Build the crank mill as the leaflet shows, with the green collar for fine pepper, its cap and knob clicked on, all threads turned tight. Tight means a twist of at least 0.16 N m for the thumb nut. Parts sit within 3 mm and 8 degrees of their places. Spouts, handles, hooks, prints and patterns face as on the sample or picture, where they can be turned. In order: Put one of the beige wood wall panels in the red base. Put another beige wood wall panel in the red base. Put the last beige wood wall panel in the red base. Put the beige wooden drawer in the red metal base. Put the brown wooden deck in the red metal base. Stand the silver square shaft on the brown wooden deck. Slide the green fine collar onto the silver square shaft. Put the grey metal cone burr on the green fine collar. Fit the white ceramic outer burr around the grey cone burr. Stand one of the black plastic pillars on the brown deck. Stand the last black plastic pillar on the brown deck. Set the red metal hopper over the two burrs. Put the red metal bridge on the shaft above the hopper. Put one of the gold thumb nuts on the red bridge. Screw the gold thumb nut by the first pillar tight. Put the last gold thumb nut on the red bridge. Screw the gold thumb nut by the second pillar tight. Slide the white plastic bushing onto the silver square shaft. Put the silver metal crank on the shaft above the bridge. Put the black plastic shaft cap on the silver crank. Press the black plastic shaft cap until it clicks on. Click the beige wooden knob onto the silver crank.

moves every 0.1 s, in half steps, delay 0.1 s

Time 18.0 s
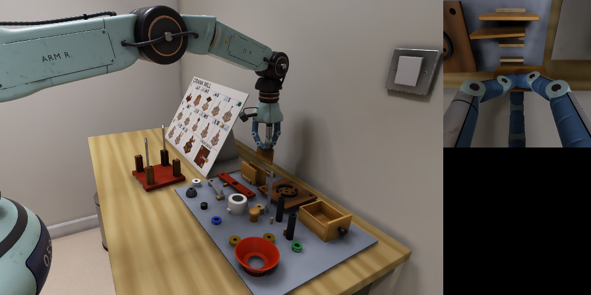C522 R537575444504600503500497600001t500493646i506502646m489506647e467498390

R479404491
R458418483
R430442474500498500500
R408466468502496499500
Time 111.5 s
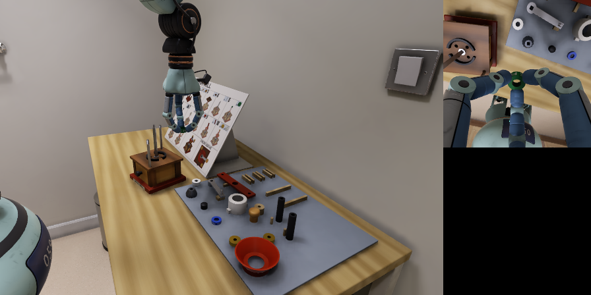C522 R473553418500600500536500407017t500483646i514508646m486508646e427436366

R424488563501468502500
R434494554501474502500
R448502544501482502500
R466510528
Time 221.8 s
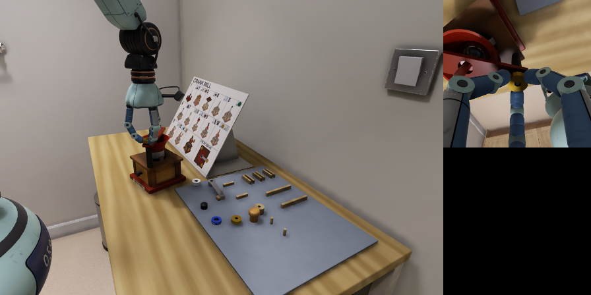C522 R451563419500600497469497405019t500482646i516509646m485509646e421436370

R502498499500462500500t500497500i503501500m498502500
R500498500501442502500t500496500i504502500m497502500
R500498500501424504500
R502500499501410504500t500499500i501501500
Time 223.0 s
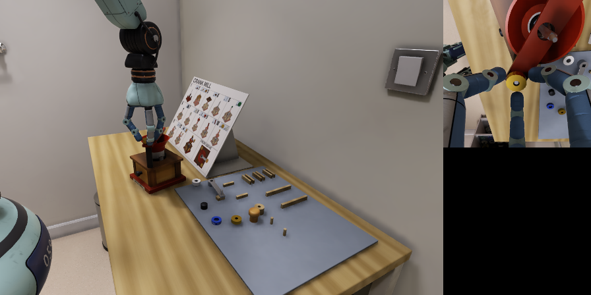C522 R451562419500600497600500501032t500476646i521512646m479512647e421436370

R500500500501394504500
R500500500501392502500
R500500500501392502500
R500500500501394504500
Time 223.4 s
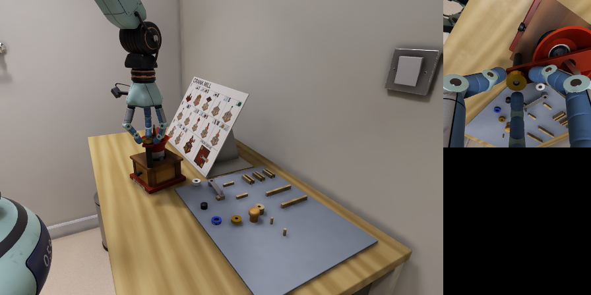C522 R451562419500600497569502573033t500476646i521512646m479512647e421436370

R500500500501392504500
R500500500501392504500
R500500500501392504500
R500500500501394502500
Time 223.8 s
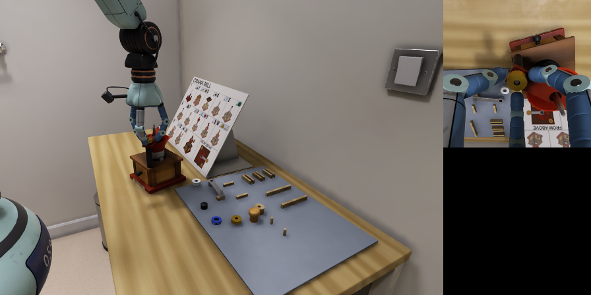C522 R451562419499600498495502600033t500476646i521512646m479512647e421436370

R500500500501394502500
R500500500501392504500
R500500500501392504500
R500500500501394502500
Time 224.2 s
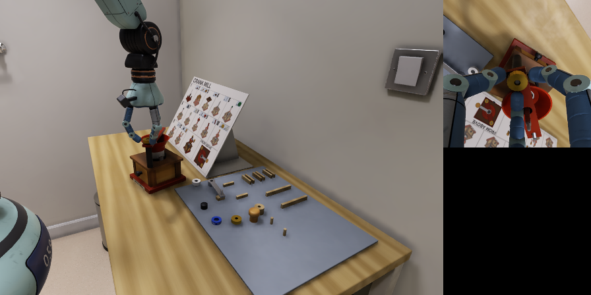C522 R451562419499600498424501565033t500476646i521512646m479512647e421436370

R500500500501394502500
R500500500501394504500
R500500500501394504500
R500500500501392504500
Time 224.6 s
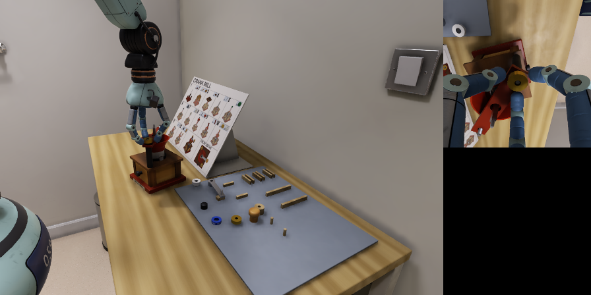C522 R451562419499600498400499492033t500476646i521512646m479512647e421436370

R500500500501396502500
R500500500501414502500
R500500500501440502500
R500500500501468502500
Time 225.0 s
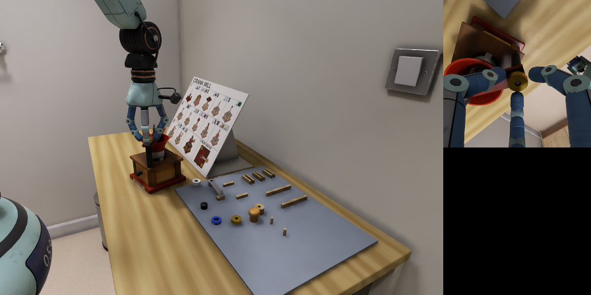C522 R451562419500600497429498430033t500476646i521512646m479512647e421436370

hold
hold
R500500500502500499500
hold
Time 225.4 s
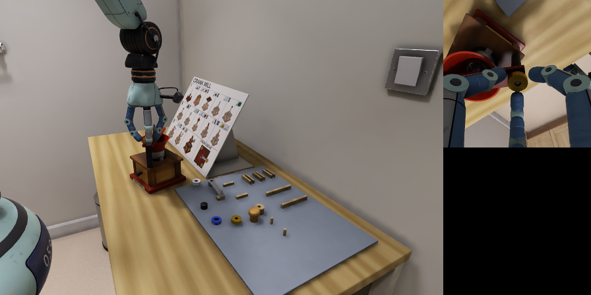C522 R451562419499600497436498424033t500476646i521512646m479512647e421436370

R500500500500500500500
Rt500504501i497498501m505497500
R500502500500502500500
R499502498500504500500t500504500i496498500m505497499
R499502498500504500500t500506500i495497500m505497500
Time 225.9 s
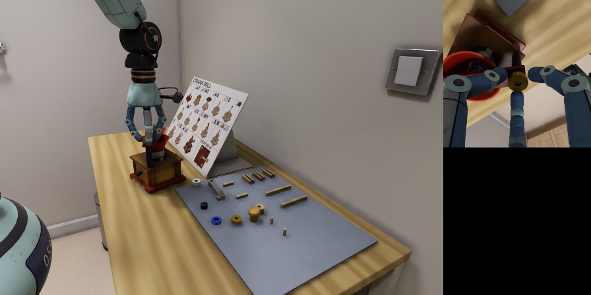C522 R451563419500600498435498424027t500479647i519511647m482510647e421436370

R500500500500508500500t500506500i495497500m501500500
R500500500499524498500t500501500i498498500
R500500500499546498500t500505497i492495496m509495496
R499502498499572498500t500510495i487492492m515491492
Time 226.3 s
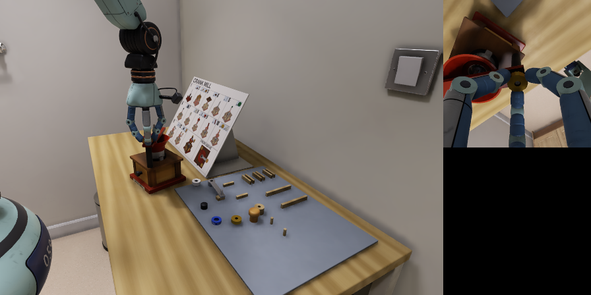C522 R451563419500600498428498430022t500482648i517510648m483510648e421436370

R500500500499594498500t500511495i486493492m515490492
R500500500499602498500t500511494i486493492m515490491
R500500500499604496500t500513493i484492491m516489490
R500500500497604497500t500514493i483490490m517488490
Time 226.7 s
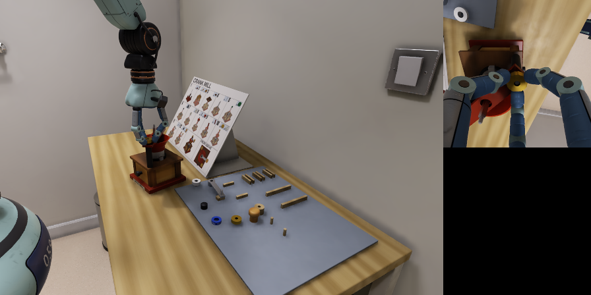C522 R451563419500600498401499487019t500482647i515509647m485509647e421436370

R500498500499604498500t500515493i482490489m518488489
R502498499499606498500
R502500499499604498500
R500500500499606496500
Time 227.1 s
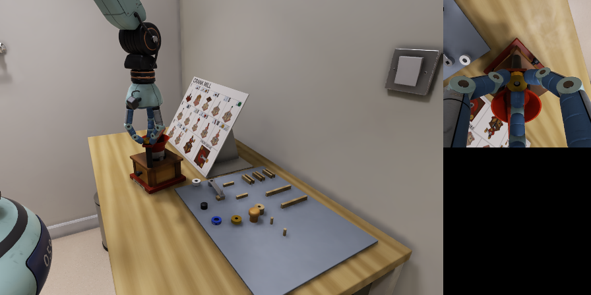C522 R451563419500600498420501560019t500483646i515509646m485509646e421436370

R500498500499606496500
R500498500499606498500
R500498500499604498500
R500500500498606499500t500510495i488494494m511490493
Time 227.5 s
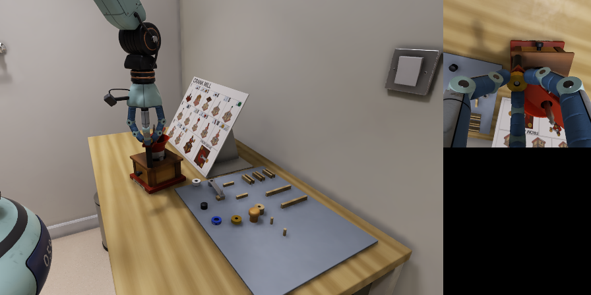C522 R451563419500600498486502599019t500482646i515509646m486509646e421436370

R500500500498606499500m510489493
R500498500499606496500t500511495i487495493
R498498501499604496500t500513494i484495492m512487492
R498500501499604496500t500514493i481496491m513486491
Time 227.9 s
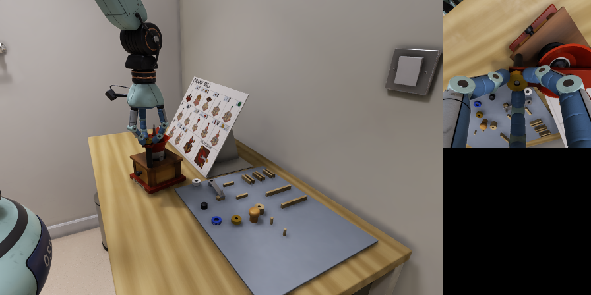C522 R451563419500600497561502580020t500482647i517506646m486510646e421436370

R501500502499600498500t500515492i478495489m515486490
R501500502499578498500i477497489m513486490
R501500504499550498500m512486491
R500500500500486500500i476499489m512485491
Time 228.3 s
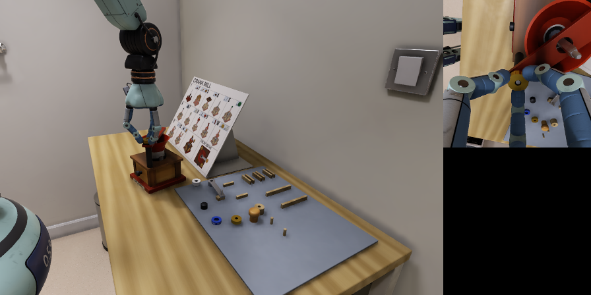C522 R451563419499600497597501523019t500482646i519505646m488509646e421436370

hold
Ri477500490m513483490
hold
hold
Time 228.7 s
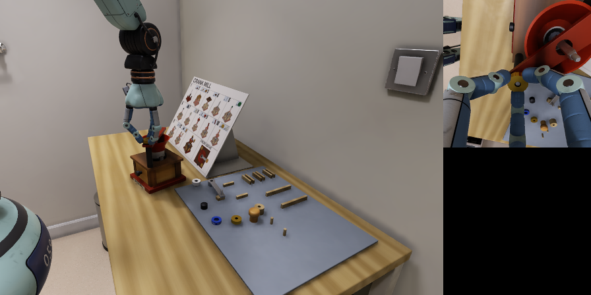C522 R451563419500600497596501529019t500483646i516506646m485509646e421436370

R502500499500506500500t500516492i477498489m516482488
R502500499500514500500i476498488m517482487
R500500500500518500500m517481487
R500500500500520500500i475499488
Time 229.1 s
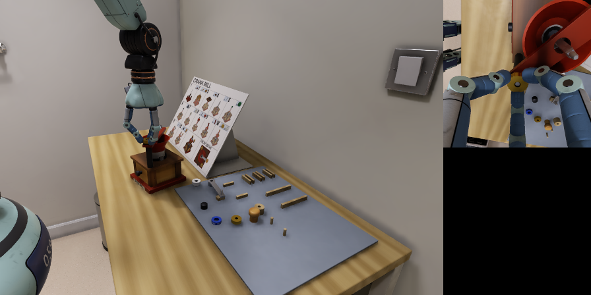C522 R451563419499600497597501522018t500483646i516506646m485509646e421436370

R502500499500522500500
R500500500500500500500
Ri475501489m516480487
hold
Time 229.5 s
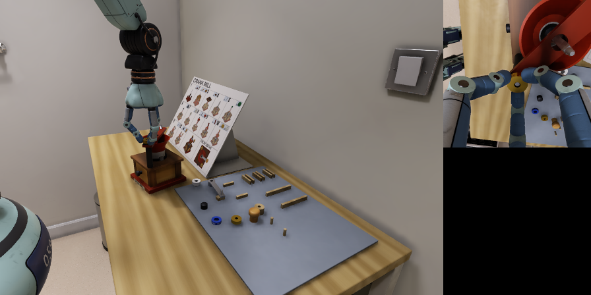C522 R450563419499600497599501517018t500483646i516506645m485510646e421436370

hold
Ri475502488m517479486
Ri476500489m518481487
Rt500507497i490498496m509491495
Rt500499500i501500500m500501500
Rt500498500i502501500m498501500
Rt500496500i503503500m496501500
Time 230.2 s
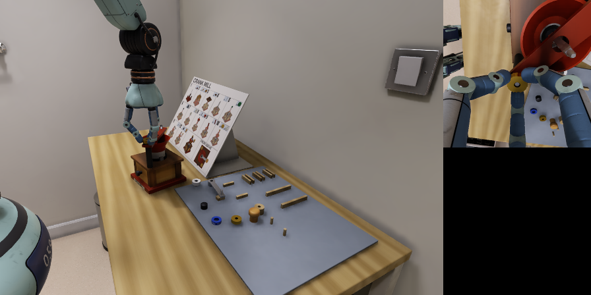C522 R450563419499600497598501518020t500482646i517505646m484510647e421436370

R500500500t500494500i504506500m494502500
Rt500494500i504506500
hold
hold
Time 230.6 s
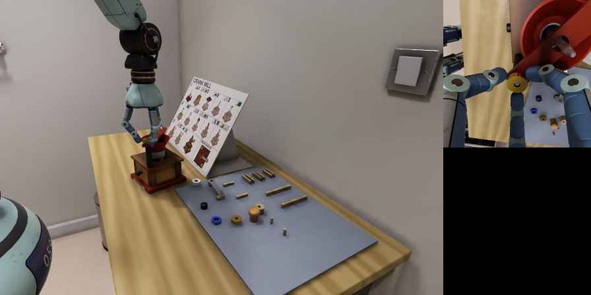C522 R450563419499600497599501517031t500476646i521510646m479512647e421436370

Ri501501501
hold
hold
R500486500
R504470499
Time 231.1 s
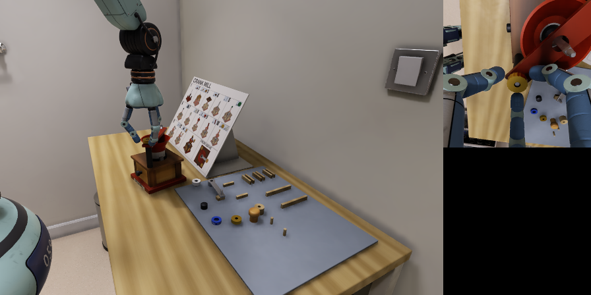C522 R450563419499600497599501517035t500474646i523512647m478513647e421436370

R520462488500498500500
R539462475
R562478462500496500500
R578500453502494499500
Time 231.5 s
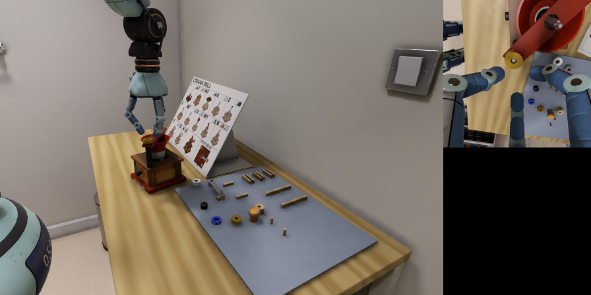C522 R456555416499600498598501518035t500474646i523512647m478513647e420434365

R585518447500494500500
R585524447500494500500
R582528450502494499500
R580530451501494498500
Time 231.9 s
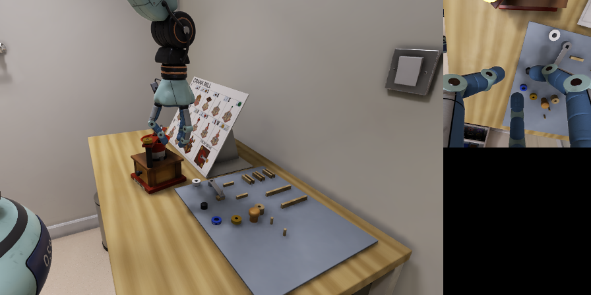C522 R474559404499600498597502523035t500474646i523512647m478513647e427435363

R582532450499494498500
R580536453499494498500
R578540453501494498500
R576544454501492498500
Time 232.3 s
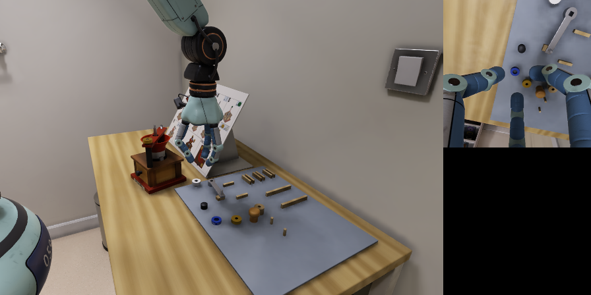C522 R492566393499600499596501527035t500474646i523512647m478513647e439440362

R571550455500492500500
R567558458500494500500
R557568465501496498500
R541572476501496498500
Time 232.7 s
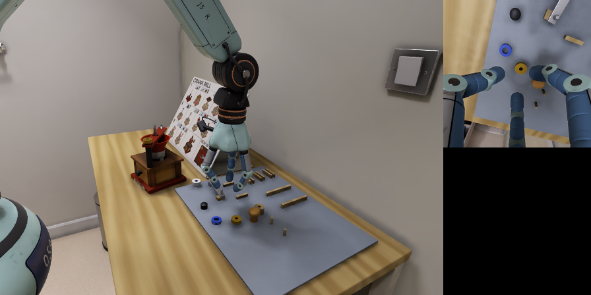C522 R507578384499600500595501532035t500474646i523512647m478513647e452450361

R522566488
R507554496499498498500
R500540500
R500526500
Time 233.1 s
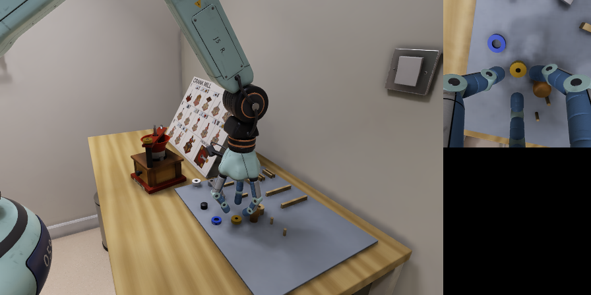C522 R511591381499600500594500534035t500474646i523512647m478513647e461459362

hold
hold
R498500501
hold
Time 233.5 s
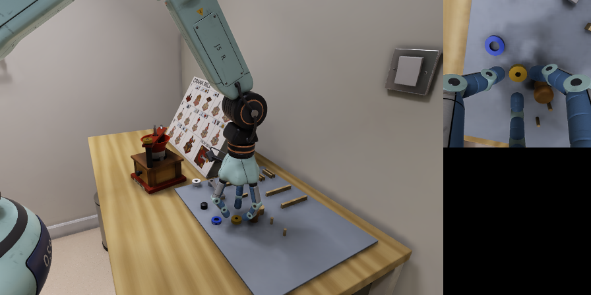C522 R511594381500600500594500534035t500474646i523512647m478513647e463461362

R500502500
R501512502
R501524502
R501526502
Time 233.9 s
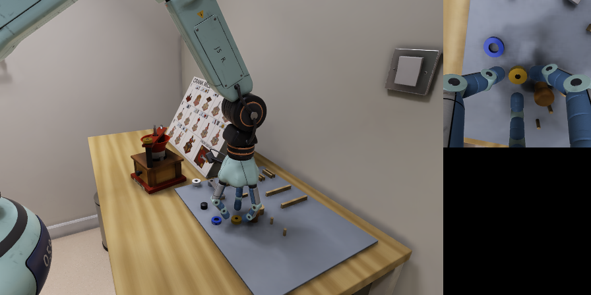C522 R511595382500600500594500534035t500474646i523512647m478513647e463462363

R502520499
R500512500
hold
R500500500
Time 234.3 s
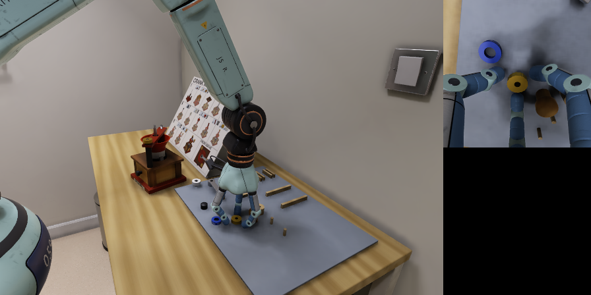C522 R511599382500600500594500534035t500474646i523512647m478513647e465465364

hold
Rt500504501i495498500m505497500
hold
Rt500505501i495498500m505497500
Rt500506500i495497500m505497500
Rt500506500i495497500m505497500
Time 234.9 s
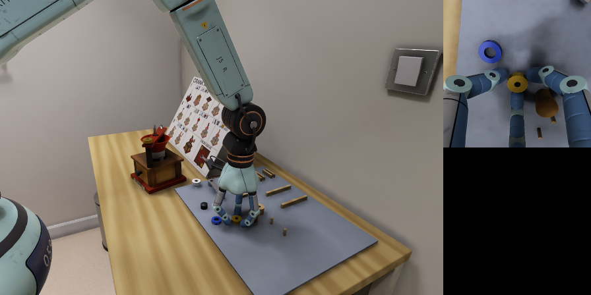C522 R511599382500600500594500534026t500478647i518511647m482510647e465465364

Rt500507499i495497499m505497499
Rt500505497i493496496m507496496
Rt500510494i487493492m513493492
Rt500513493i482489489m518490489
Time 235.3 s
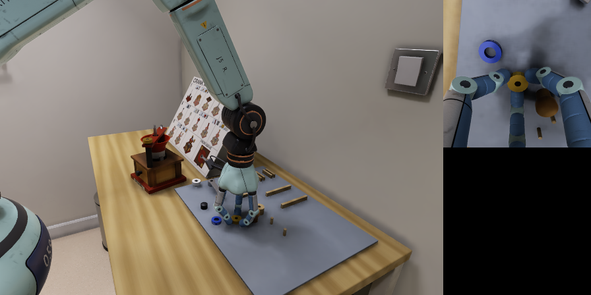C522 R511599382500600500594500534020t500482647i516509647m484509647e465465364

Ri483490490m517491490
Rm516491491
hold
hold
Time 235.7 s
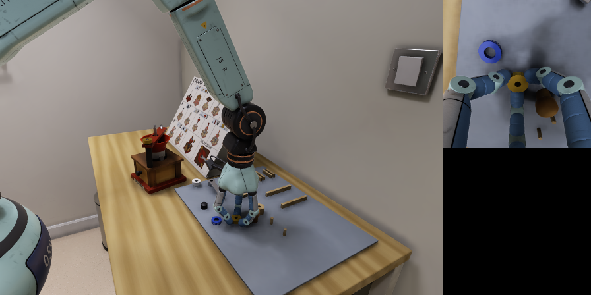C522 R511599382500600500594500534019t500483646i516509647m485508646e465465364

R500484500
R499466502
R492442508500496500500
R483428519500490500500
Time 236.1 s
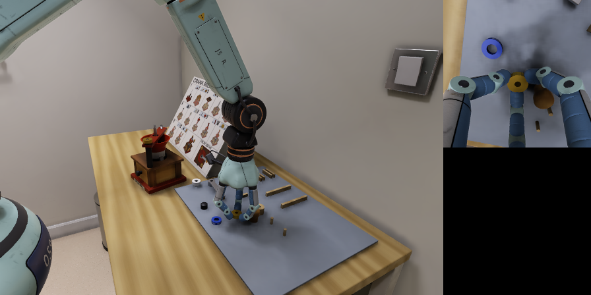C522 R511594382500600500594500534019t500483646i516509646m485508646e464462363

R467426538500480500500
R454432557501468502500
R445440565501462502500m516493491
R444446568501464502500
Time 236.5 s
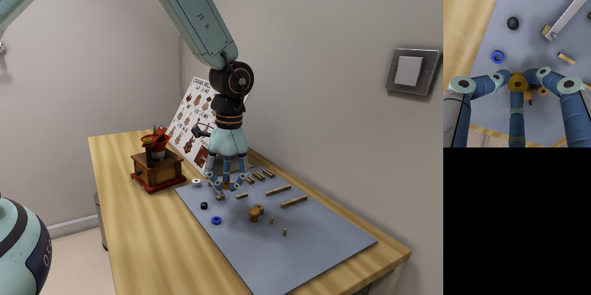C522 R503579392500600500586500551019t500483646i516509646m485508646e453452364

R440450569501464502500
R439452571501462502500
R439454573501462502500
R441458572501464502500
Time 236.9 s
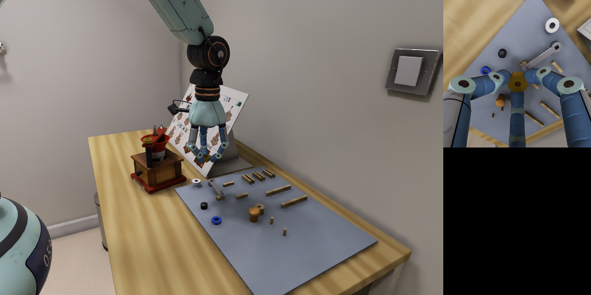C522 R490568407499600500568500573019t500483646i516509646m486509646e442445368

R441460572501464502500
R440458575501462502500
R439462573501462502500
R438462575501462502500
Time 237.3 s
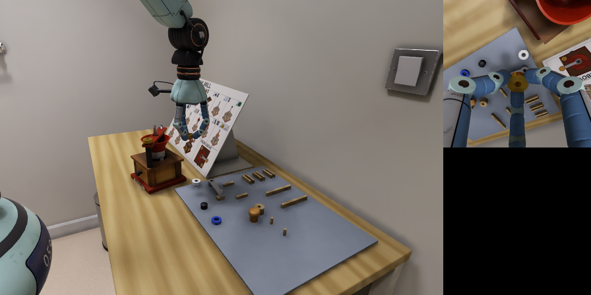C522 R477559423499600499546501589019t500483646i516509646m486509646e433442372

R436466576501462502500
R436472576501464502500
R438482575501464502500
R439492573500466500500
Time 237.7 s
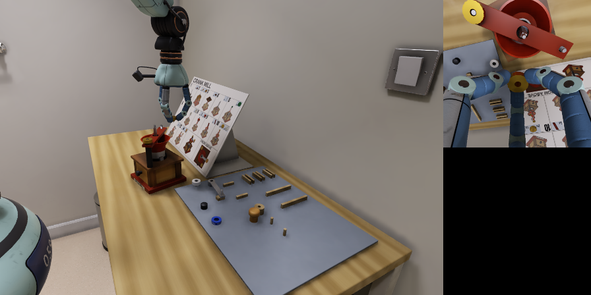C522 R463552440499600499519501598019t500483646i516509646m486509646e427442377

R450510560500474500500
R466526541502482501500
R483530521502490501500
R494524508
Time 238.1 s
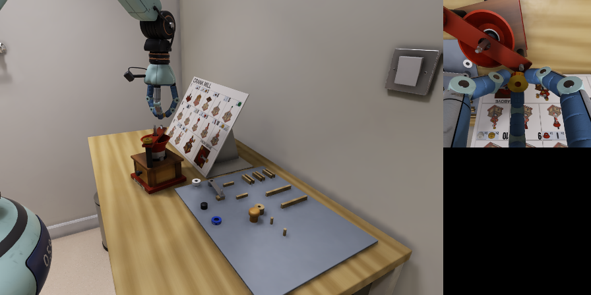C522 R454555451499600499501501600019t500483646i516509646m486509646e423445385

R499512502
hold
R500500500
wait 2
R499504498i482491490m515493492
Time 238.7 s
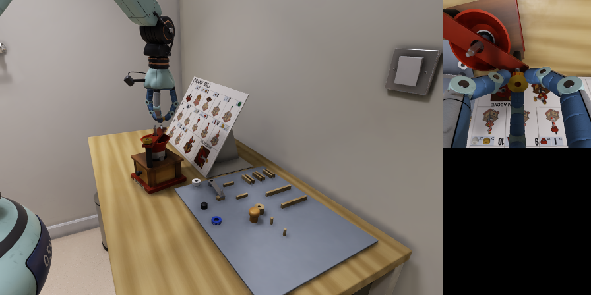C522 R453558452499600499500501600019t500483646i516509646m486509646e424446387

R499508498501500502500
R500512500503500503500
R502512499
R499510498
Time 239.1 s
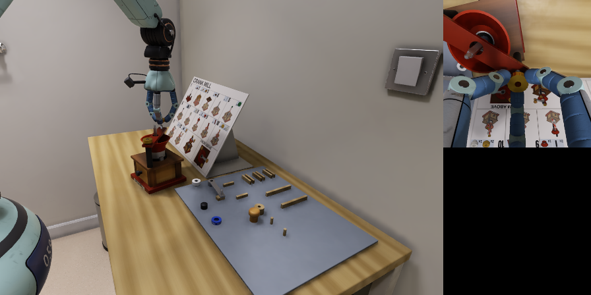C522 R453559452497600500500500600019t500483646i516509646m486509646e424447387

R500510500
R500510500
R500510500
R500510500
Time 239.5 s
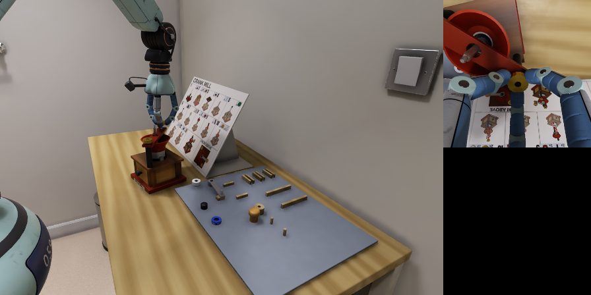C522 R453561451497600500500500600019t500483646i516509646m486509646e425448387

R500510500
R500506500
R500500500
hold
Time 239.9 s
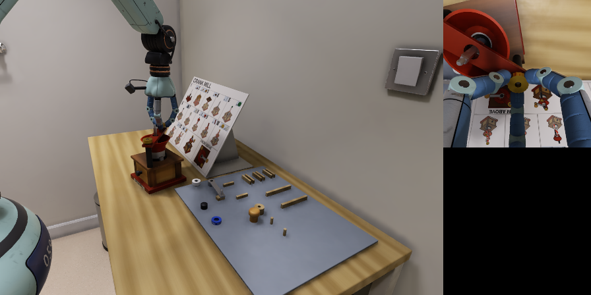C522 R453563451497600500500500600019t500483646i516509646m485509646e425448388

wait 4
R500500500500504500500
R500500500500520500500
R500500500498542501500
R499500498498570501500
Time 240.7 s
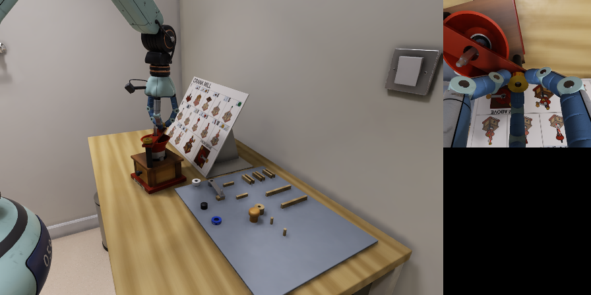C522 R453563451497600501507500600019t500483646i516509646m486509646e425448388

R499502498496590501500
R499502498496598501500
R500500500496602501500
R500500500496602499500
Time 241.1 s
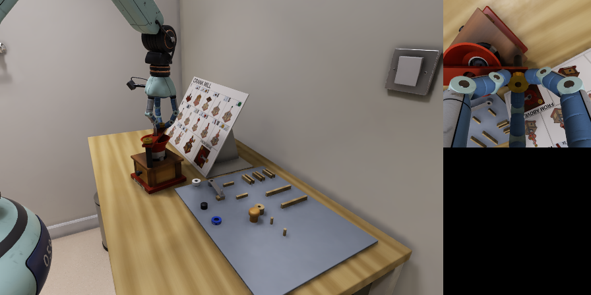C522 R453563451497600500563502578019t500483646i516509646m486509646e425448388

R499500498496602499500
R498500501496602499500
R500502500496600501500
R500502500496600501500
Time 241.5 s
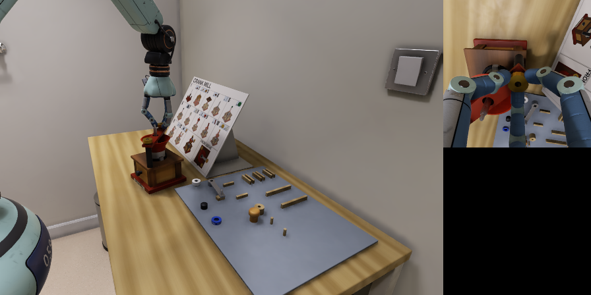C522 R453563451497600500599503512019t500483646i516509646m486509646e425448388

R500500500496600499500t501512494i481491489
R498500501496600499500
R499500498498600501500
R499500498498600501500
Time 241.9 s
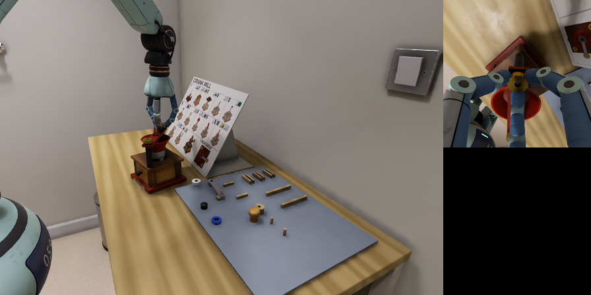C522 R453563452497600500581503441019t500483646i516509646m485509646e425448388

R500500500496602499500t501512495m515494493
R498500501494600500500
R500500500496596501500
R500502500498580501500
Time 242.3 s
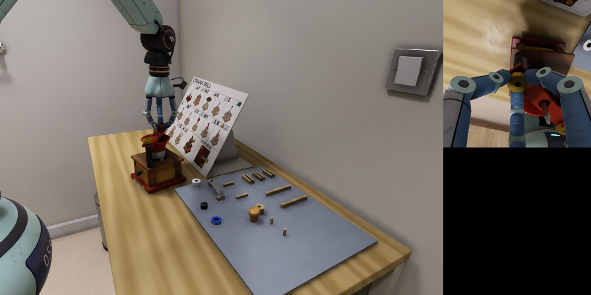C522 R453563452497600500519501402019t500483646i516509646m485509646e425448388

R499500498498558501500
R499500498498532501500
hold
hold
